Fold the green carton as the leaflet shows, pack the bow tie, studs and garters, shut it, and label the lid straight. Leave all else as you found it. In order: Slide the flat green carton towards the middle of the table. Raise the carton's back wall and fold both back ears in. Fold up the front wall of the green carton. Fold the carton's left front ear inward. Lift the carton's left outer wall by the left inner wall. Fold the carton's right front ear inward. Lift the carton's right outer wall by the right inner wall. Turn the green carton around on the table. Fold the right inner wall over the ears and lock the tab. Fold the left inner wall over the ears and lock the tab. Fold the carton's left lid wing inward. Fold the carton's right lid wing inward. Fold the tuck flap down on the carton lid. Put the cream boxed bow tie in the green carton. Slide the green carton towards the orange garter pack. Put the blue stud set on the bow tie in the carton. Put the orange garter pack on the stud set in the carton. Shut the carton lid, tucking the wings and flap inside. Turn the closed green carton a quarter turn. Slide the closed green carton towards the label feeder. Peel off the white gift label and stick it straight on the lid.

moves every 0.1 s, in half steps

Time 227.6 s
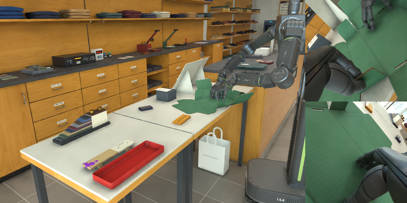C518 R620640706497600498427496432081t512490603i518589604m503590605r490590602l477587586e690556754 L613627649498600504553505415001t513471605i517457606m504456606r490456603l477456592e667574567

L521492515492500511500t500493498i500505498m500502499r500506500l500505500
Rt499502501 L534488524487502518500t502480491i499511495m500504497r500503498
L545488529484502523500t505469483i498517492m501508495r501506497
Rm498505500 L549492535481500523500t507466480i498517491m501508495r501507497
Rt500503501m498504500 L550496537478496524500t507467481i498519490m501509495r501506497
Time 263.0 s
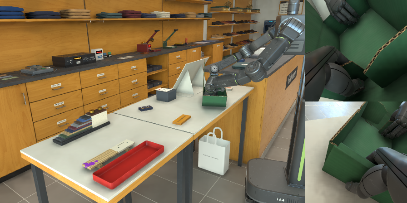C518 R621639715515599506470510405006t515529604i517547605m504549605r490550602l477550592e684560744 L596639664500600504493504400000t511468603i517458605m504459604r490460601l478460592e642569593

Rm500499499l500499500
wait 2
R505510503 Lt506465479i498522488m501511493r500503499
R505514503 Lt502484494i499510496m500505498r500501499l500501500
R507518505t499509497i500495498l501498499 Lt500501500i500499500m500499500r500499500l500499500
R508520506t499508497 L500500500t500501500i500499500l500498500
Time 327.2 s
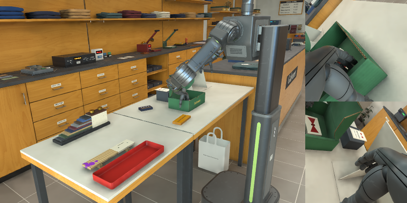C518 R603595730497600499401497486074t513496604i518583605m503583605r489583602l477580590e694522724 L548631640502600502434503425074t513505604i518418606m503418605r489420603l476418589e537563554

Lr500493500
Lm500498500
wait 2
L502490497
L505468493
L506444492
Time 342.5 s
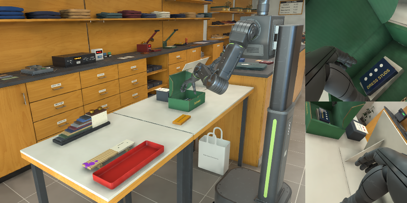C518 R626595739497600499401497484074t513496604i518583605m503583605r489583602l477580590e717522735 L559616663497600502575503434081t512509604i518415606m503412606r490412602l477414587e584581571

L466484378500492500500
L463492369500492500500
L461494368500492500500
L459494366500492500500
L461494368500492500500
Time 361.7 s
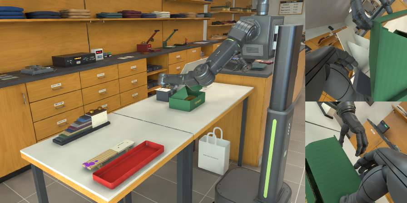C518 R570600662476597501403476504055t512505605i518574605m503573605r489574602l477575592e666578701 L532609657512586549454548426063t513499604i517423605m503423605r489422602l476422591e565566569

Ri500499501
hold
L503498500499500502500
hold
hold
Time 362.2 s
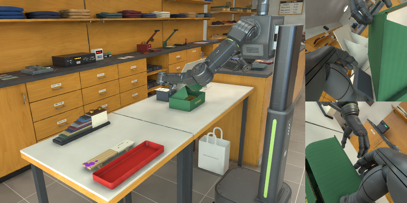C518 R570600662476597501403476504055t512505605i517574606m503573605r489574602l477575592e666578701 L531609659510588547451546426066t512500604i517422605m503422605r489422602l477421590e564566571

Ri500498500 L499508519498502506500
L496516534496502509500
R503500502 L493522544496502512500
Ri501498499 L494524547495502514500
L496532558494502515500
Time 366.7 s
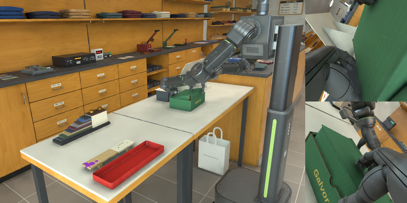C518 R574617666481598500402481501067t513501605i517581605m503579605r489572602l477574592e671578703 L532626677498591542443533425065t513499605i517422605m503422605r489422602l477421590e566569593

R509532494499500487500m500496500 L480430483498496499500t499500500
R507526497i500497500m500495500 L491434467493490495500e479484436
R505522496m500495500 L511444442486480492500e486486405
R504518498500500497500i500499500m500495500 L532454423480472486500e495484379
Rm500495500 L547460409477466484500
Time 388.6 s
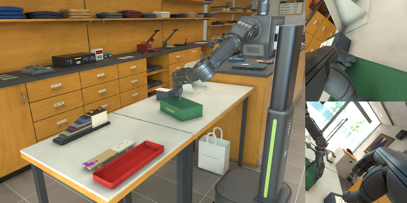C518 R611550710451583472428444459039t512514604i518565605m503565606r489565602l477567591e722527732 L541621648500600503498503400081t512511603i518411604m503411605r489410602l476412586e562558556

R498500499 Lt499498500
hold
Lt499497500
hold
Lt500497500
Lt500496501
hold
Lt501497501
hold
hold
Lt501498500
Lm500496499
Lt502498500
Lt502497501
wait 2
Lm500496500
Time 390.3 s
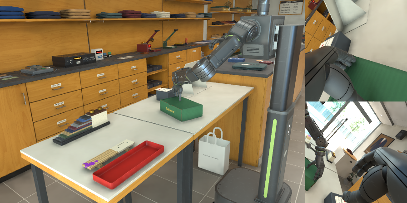C518 R611550710451583472428444459039t512514604i518565605m503565606r489565602l477567591e722527732 L541621648500600503497503400081t512508603i518411604m504410605r489410602l476412586e562558557

hold
Lt503498500
hold
Lt503498501
hold
hold
Lm500496500
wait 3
Lt503499500
hold
hold
Lm499496500
hold
Lt502499500
hold
hold
Lt502498501
hold
hold
Lm500495499
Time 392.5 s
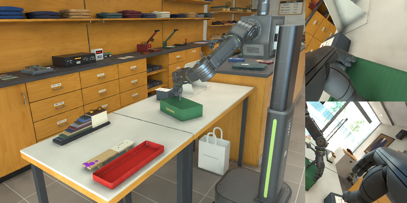C518 R611550710451583472428444459039t512514604i518565605m503565606r489565602l477567591e722527732 L541621648500600503497503400081t513508603i518411604m503411606r489410602l476412586e562558556

Lt501499500
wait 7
Lt501498500
hold
hold
Lt501498501
hold
Lt500498501
Lm500495500
hold
Lt500499500
hold
Lt500499500
hold
hold
hold
hold
Lm501495499
Lt500498500
hold
hold
Lm500495499
hold
hold
hold
Lt499499500
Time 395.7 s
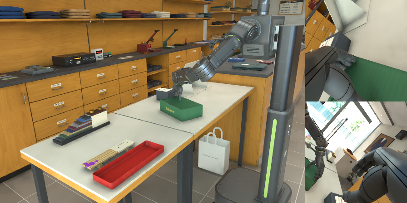C518 R611550710451583472428444459039t512514604i518565605m503565606r489565602l477567591e722527732 L541621648500600503498503400081t513508603i518411604m503410605r489410602l476412586e562558556

hold
hold
hold
hold
hold
Lm500496500
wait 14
Lt499498501
hold
hold
L501494498t499488503i500509501m500503500r500505500l500503502
L501478498t499483502i500514501m500510500r500510500l500507504
R501500498 L502458497501500498500i500515501m500512500r500512500l500509504
L505436493506502499500i500513500m500498500r500512500l501510504
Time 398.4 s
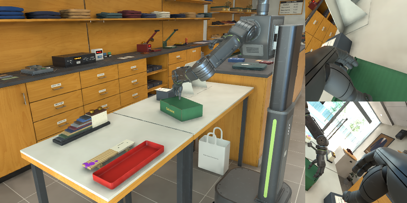C518 R611551710451583472428444459039t512514604i518565605m503565606r489565602l477567591e722527732 L541618648500600503498503400058t512493605i518425605m503420605r489421602l476420590e562557556

L512406486513506499500t500493499i500512500r500512500l501509503
L517380480518508498500t500494499i500505500r500512500l500510502
L519362477524510497500t500499500i500505500r500505500
R501500498 L520356475525512496500i499500500m501500500l500503500
L522354476528512495500t501498500i500503500m500502500r500496500l500496500
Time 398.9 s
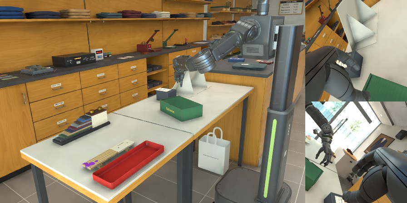C518 R611551710451583472428444459039t512514604i518565605m503565606r489565602l477567591e722527732 L544594645502599516492516402054t512489605i517434605m503411605r489431602l477430592e560546546

L523352474528512495500t500499500i500501500r500502500l500501500
L523350474528512495500t500497500m500507500r500504500l500504500
L523350474528512495500m500512500l500503499
L523352474528512495500m500512500l500502499
L522352476528512495500m500512500
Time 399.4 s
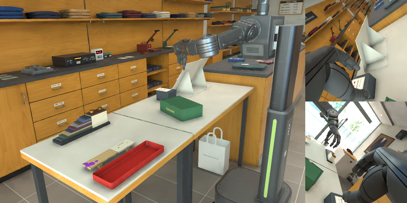C518 R611551710451583472428444459039t512514604i518565605m503565606r489565602l477567591e722527732 L548564640506594534485534407044t512486605i518435605m503424605r489434602l477432591e561527535

L522352476528512495500m500512500
L521358478525512496500t500498499i500502500m500499500e523378474
L514394483520508497500t501492499i500504500m500498500
Lt500501500i500499500m500504500
Lt500498500i500501500m500505500
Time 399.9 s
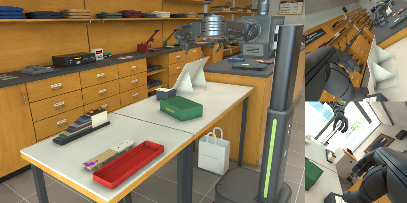C518 R611551710451583472428444459039t512514604i518565605m503565606r489565602l477567591e722527732 L551543637510589545481546413037t513483604i518437605m503431606r489435602l477433591e565506529

Lt500504500i500498500m500507500
hold
hold
B499502500
B496507501
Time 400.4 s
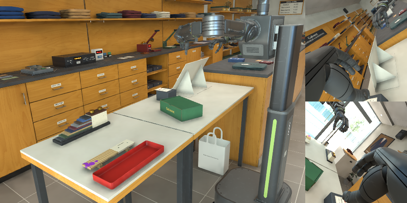C518 R611551710451583472428444459039t512514604i518565605m503565606r489565602l477567591e722527731 L550542637510588546481547414038t513486604i518436605m503435605r489435602l477433591e565505529

B491515502
B486523502
B481531503
B477539504
B473545505
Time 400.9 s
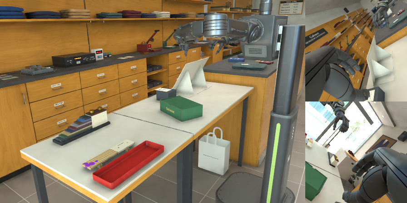C518 R607551692451583472429444458039t512514604i518565605m503565606r489565602l477567591e718527717 L547542619510588546482547413038t513486604i518436605m503435605r489435602l477433591e564505513

B470550505
B467554505
B465558505
B463561506
B463563507
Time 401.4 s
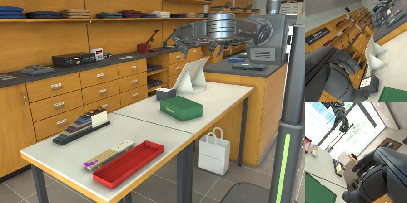C518 R601551660452583471429444457039t512514604i518565605m503565606r489565602l477567591e711527685 L542542587509588546483547413038t513486604i518436605m503435605r489435602l477433591e560505478

B462563507
B463562506
B464560506
B466557506
B468553505
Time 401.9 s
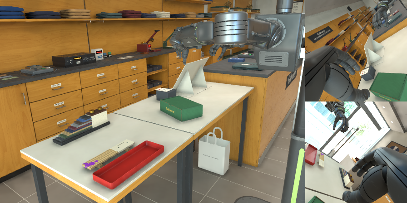C518 R593551618453583470430444455039t512514604i518565605m503565606r489565602l477567591e703527650 L536542543508588546486547413038t513486604i518436605m503435605r489435602l477433591e557506440

B471548504
B475542504
B479535504
B483528503
B488520502
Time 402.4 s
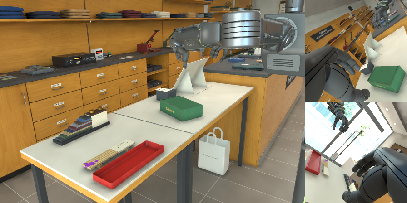C518 R589551595453583469431444454039t512514604i518565605m503565606r489565602l477567591e699527626 L533542519507588547487547413038t513486604i518436605m503435605r489435602l477433591e556506414

B493512501
B497505501
L503498507 B499504500
B500509500
B500516500
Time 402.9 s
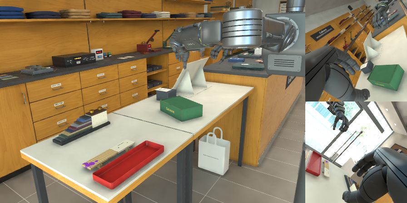C518 R588551593453582469431443455039t512514604i518565605m503565606r489565602l477567591e697527622 L533542517507589546487546412038t513486604i518436605m503435605r489435602l477433591e554506409

B500522500
B500528500
B500533500
B500538500
B500543500
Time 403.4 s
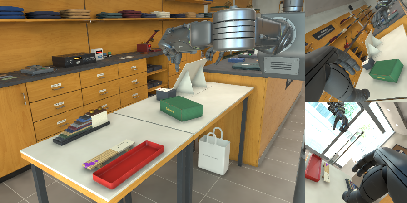C518 R578551579453583469431444454039t512514604i518565605m503565606r489565602l477567591e688527610 L522542503507588546487547413038t513486604i518436605m503435605r489435602l477433591e546506397

B500548500
B500553500
B500557501
B500560501
B500563500
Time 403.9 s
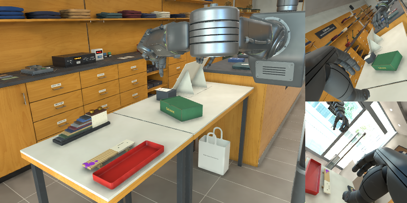C518 R560551555453583469431444454039t512514604i518565605m503565606r489565602l477567591e671527587 L505542479507588546487547413038t513486604i518436605m503435605r489435602l477433591e529506375

B500566500
B500568500
B500569501
B500570500
B500570500
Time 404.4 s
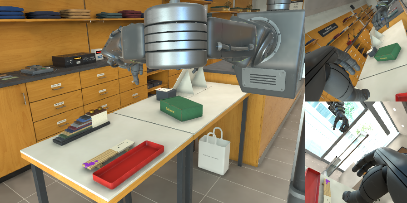C518 R539551527453583469431444454039t512514604i518565605m503565606r489565602l477567591e650527559 L483542450507588546487547413038t513486604i518436605m503435605r489435602l477433591e508506346

B500570500
B500570501
B500569500
B500567500
B500565500
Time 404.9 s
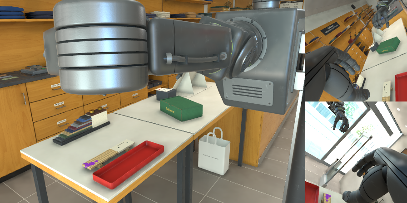C518 R519551500453583469431444454039t512514604i518565605m503565606r489565602l477567591e629527530 L464542424507588546487547413038t513486604i518436605m503435605r489435602l477433591e487506317

B500562501
B500559500
B500555500
B500552500
B500547501
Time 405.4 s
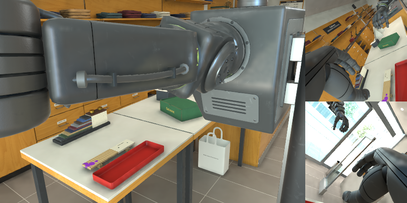C518 R500551474453583469431444454039t512514604i518565605m503565606r489565602l477567591e610527506 L444542398507588546487547413038t513486604i518436605m503435605r489435602l477433591e469506293

B500542500
B500537500
B500531500
B500526500
B500520500
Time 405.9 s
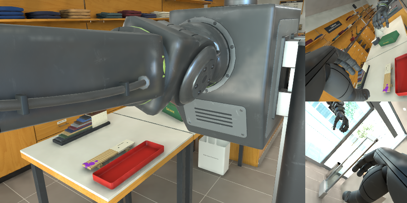C518 R490551461453583469431444454039t512514604i518565605m503565606r489565602l477567591e600527491 L435542385507588547487547413038t513486604i518436605m503435605r489435602l477433591e458506278

B500514500
B500507500
B500503499
B500504495
B500509488
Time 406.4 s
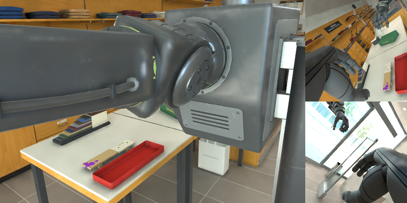C518 R488551459453583469431444454039t512514604i518565605m503565606r489565602l477567591e597527488 L433542382507588546487547413038t513486604i518436605m503435605r489435602l477433591e455506275

B501515480
B501521474
B501527467
B501532461
B502536454
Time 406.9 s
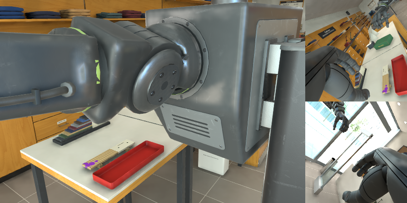C518 R491551455450583475426444463039t512514604i518565605m503565606r489565602l477567591e602527473 L427542386513588545477547415038t513486604i518436605m503435605r489435602l477433591e439506277

B503540448
B504544442
B504549437
B504553433
B505556428
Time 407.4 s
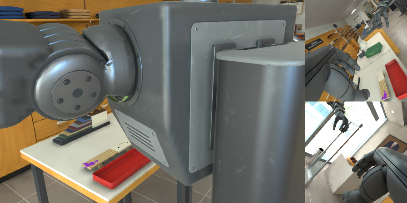C518 R495551449446583485420444478039t512514604i518565605m503565606r489565602l477567591e607527443 L418542394521588542460547421038t513486604i518436605m503435605r489435602l477433591e406506285

B506559424
B506561421
B506564418
B506566415
B507567413
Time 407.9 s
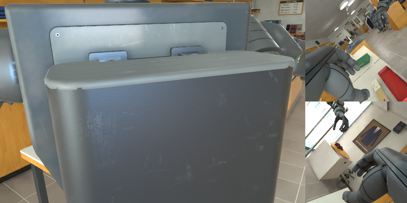C518 R497551438444583503418444504039t512514604i518565605m503565606r489565602l477567591e603527401 L407542409533588533437547438038t513486604i518436605m503435605r489435602l477433591e365506307

B507568412
B507569412
B507569411
B507568412
B507568412
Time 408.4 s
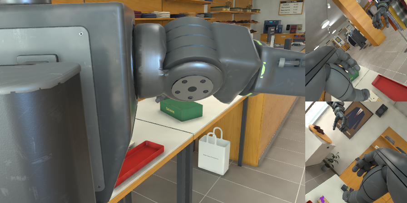C518 R496551427447583519422444528039t512514604i518565605m503565606r489565602l477567591e586527358 L402542426541588522422547458038t513486604i518436605m503435605r489435602l477433591e330506344

B507567414
B507565416
B506563419
B505561422
B505558425
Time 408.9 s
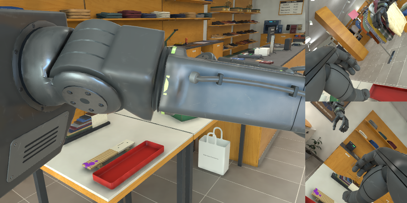C518 R492551416456583535435444551039t512514604i518565605m503565606r489565602l477567591e557527324 L402542446546588508413547485038t513486604i518436605m503435605r489435602l477433591e309506387

B505554430
B505551434
B504547440
B503543445
B502538451
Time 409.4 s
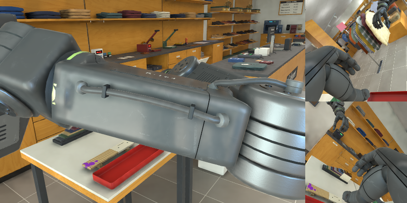C518 R487551411465583544448444565039t512514604i518565605m503565606r489565602l477567591e529527306 L406542459547588497412547505038t513486604i518436605m503435605r489435602l477433591e302506424

B502534456
B502529462
B501524469
B501518477
B500513484
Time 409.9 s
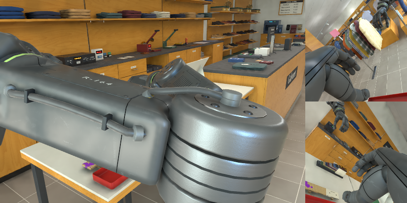C518 R484551408470583548456444570039t512514604i518565605m503565606r489565602l477567591e512527298 L410542465546588492413547515038t513486604i518436605m503435605r489435602l477433591e302506444

B500508490
hold
B500505500
B500511501
B500519500
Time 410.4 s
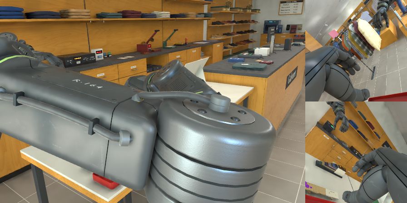C518 R483551408471582548457443570039t512514604i518565605m503565606r489565602l477567591e508527298 L409542466546589492413547516038t513486604i518436605m503435605r489435602l477433591e301506448

B500525500
B500532500
B500538500
B500544500
B500548500
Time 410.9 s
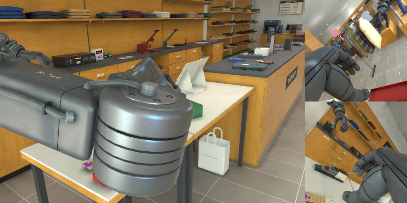C518 R470551419471583548457444570039t512514604i518565605m503565606r489565602l477567591e495527309 L395542477546588491413547516038t513486604i518436605m503435605r489435602l477433591e288506459

B500553500
B500558499
B500562500
B500564500
B500566500
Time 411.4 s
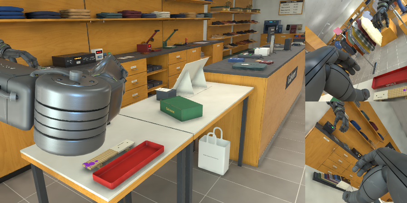C518 R443551440471583548457444571039t512514604i518565605m503565606r489565602l477567591e471527328 L369542498546588491413547516038t513486604i518436605m503435605r489435602l477433591e264506478

B500569499
B500570500
B500570500
B500569500
B500568500
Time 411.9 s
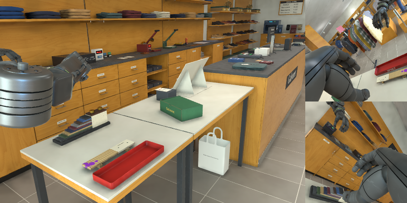C518 R418551461471583548457444571039t512514604i518565605m503565606r489565602l477567591e443527350 L344542519546588491413547516038t513486604i518436605m503435605r489435602l477433591e236506501

B500566500
B500564500
B500561500
B500557500
B500552500
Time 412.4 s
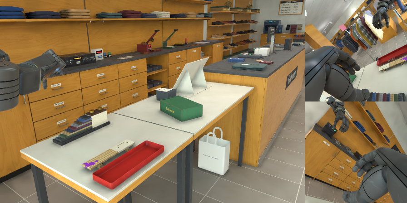C518 R390551483471583548457444571039t512514604i518565605m503565606r489565602l477567591e418527371 L316542541546588491413547516038t513486604i518436605m503435605r489435602l477433591e211506521

B500548499
B500542500
B500537500
B500530500
B500524499
